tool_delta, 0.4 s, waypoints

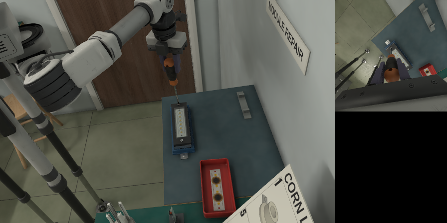R -76 549 751, 0 100 0, 91 0 -40, 31. Camera 759, -11 70 71, 99 16 0

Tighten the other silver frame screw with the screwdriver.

R503498503500500609490
